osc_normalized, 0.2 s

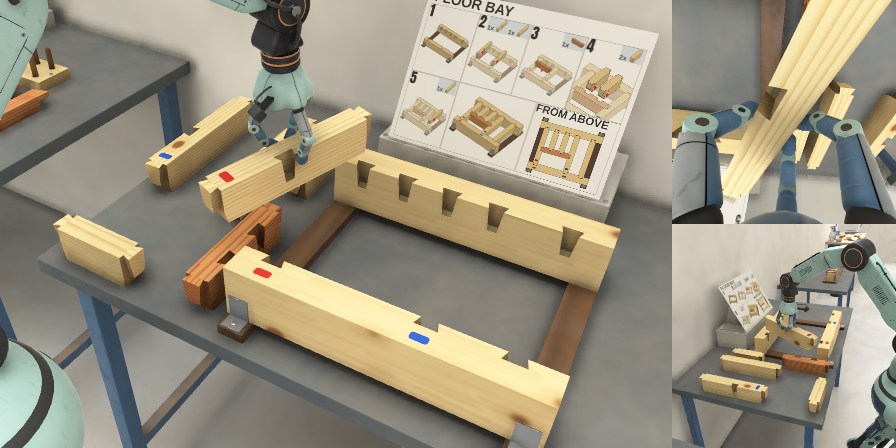R 437 -339 219, 6 -3 -100, 68 73 1, 39, tips 0 -41 147, 14 15 143, -14 15 143. Base. Camera -505 -552 823, 77 10 -62, 16 -99 3

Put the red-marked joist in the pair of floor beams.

[-0.092, -0.173, -0.008, -0.022, 0.018, 0.375, 0.66, 0.000, 0.000, 0.000, 0.000, 0.000, 0.000, 0.000, 0.000, 0.000, 0.000, 0.000, 0.000]
